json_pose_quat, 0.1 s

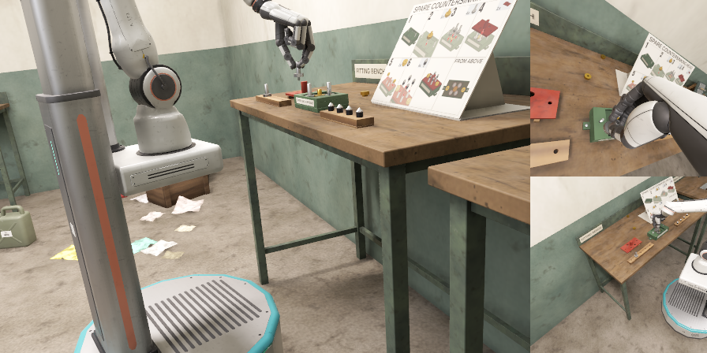R 497 -80 1000, 3 -1 -100, 68 -74 3, 3, tips 22 53 176, 34 78 178, 9 76 177, -15 61 79, -31 60 72. Base. Camera -375 -1227 1058, 50 82 -28, 83 -55 -11
{"arm": {"position": [0.497, -0.080, 1.000], "rotation": [0.010, 0.932, 0.363, 0.012], "gripper": 0.003, "thumb": [0.022, 0.053, 0.176], "index": [0.034, 0.078, 0.178], "middle": [0.009, 0.076, 0.177], "ring": [-0.015, 0.061, 0.079], "little": [-0.031, 0.060, 0.072]}, "base": [0.000, 0.000, 0.000]}

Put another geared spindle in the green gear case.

{"arm": {"position": [0.489, -0.134, 1.004], "rotation": [0.018, 0.955, 0.297, 0.005], "gripper": 0.000, "thumb": [0.023, 0.059, 0.174], "index": [0.033, 0.073, 0.176], "middle": [0.009, 0.073, 0.176], "ring": [-0.015, 0.062, 0.079]}}
